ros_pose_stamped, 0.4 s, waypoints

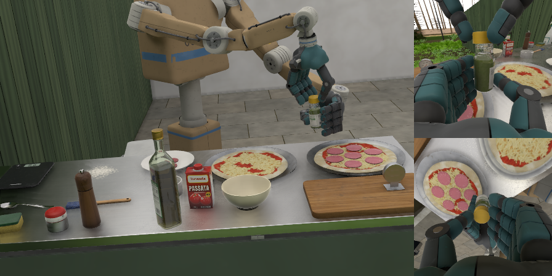R 686 -6 228, 1 10 -100, -99 -10 -2, 31, tips 0 -34 181, 43 22 184, 14 22 184, -14 22 184, -43 22 184. L 688 14 126, 30 -95 -6, -95 -30 -4, 35, tips 0 34 180, 43 -27 183, 14 -27 183, -14 -27 183, -43 -27 183. Camera 1755 -1454 741, -71 62 -34, 68 73 -10
right_pose: {position: {x: 0.6863, y: -0.0059, z: 0.2285}, orientation: {x: -0.741, y: 0.670, z: 0.031, w: 0.038}}
right_gripper: {position: 0.0307}
right_thumb: {thumb_x: 0.0000, thumb_y: -0.0341, thumb_z: 0.1806}
right_index: {index_x: 0.0427, index_y: 0.0223, index_z: 0.1837}
right_middle: {middle_x: 0.0142, middle_y: 0.0224, middle_z: 0.1837}
right_ring: {ring_x: -0.0142, ring_y: 0.0223, ring_z: 0.1837}
right_little: {little_x: -0.0427, little_y: 0.0223, little_z: 0.1837}
left_pose: {position: {x: 0.6881, y: 0.0139, z: 0.1256}, orientation: {x: 0.578, y: -0.439, z: 0.562, w: 0.396}}
left_gripper: {position: 0.0352}
left_thumb: {thumb_x: 0.0000, thumb_y: 0.0340, thumb_z: 0.1799}
left_index: {index_x: 0.0427, index_y: -0.0270, index_z: 0.1832}
left_middle: {middle_x: 0.0142, middle_y: -0.0270, middle_z: 0.1832}
left_ring: {ring_x: -0.0142, ring_y: -0.0271, ring_z: 0.1832}
left_little: {little_x: -0.0427, little_y: -0.0270, little_z: 0.1832}

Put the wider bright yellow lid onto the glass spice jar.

right_pose: {position: {x: 0.6842, y: -0.0067, z: 0.2264}, orientation: {x: -0.741, y: 0.670, z: 0.031, w: 0.039}}
right_gripper: {position: 0.0158}
right_thumb: {thumb_x: 0.0000, thumb_y: -0.0286, thumb_z: 0.1791}
right_index: {index_x: 0.0427, index_y: 0.0204, index_z: 0.1831}
right_middle: {middle_x: 0.0142, middle_y: 0.0205, middle_z: 0.1831}
right_ring: {ring_x: -0.0142, ring_y: 0.0204, ring_z: 0.1831}
right_little: {little_x: -0.0427, little_y: 0.0204, little_z: 0.1831}
left_pose: {position: {x: 0.6882, y: 0.0140, z: 0.1259}, orientation: {x: 0.578, y: -0.439, z: 0.562, w: 0.396}}
left_gripper: {position: 0.0206}
left_thumb: {thumb_x: 0.0000, thumb_y: 0.0091, thumb_z: 0.1724}
left_index: {index_x: 0.0427, index_y: -0.0146, index_z: 0.1793}
left_middle: {middle_x: 0.0142, middle_y: -0.0143, middle_z: 0.1793}
left_ring: {ring_x: -0.0142, ring_y: -0.0143, ring_z: 0.1793}
left_little: {little_x: -0.0427, little_y: -0.0159, little_z: 0.1796}
